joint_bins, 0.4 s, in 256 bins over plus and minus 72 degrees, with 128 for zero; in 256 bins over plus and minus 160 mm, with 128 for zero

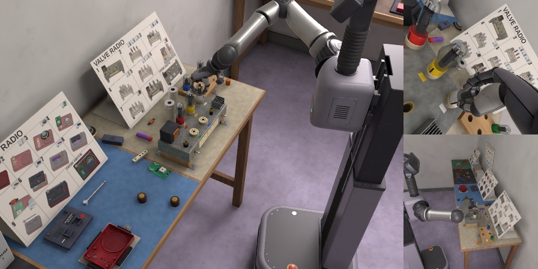R joints 113 50 58 113 -119 -60 80, 531 -138 139, -1 0 -100, 99 -11 -1, 20, tips 13 23 104, 21 54 105, 5 56 105, -9 36 47. Torso joints 767. Base. Camera 311 1227 1289, 11 -70 -71, -99 -16 1

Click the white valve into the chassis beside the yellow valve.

126 127 127 127 125 130 130 16 128 128 128 128 128 128 128 128 128 128 128 128 128 128 128 128
